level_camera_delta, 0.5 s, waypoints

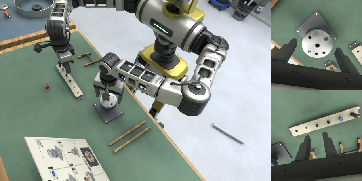R -232 636 550, 0 100 0, -54 0 84, 28. L -28 648 414, 0 100 0, -96 0 28, 90. Base. Camera 756, 11 81 58, 99 -14 0

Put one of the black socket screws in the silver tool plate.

R500565500500492500498 L556474446501511500500
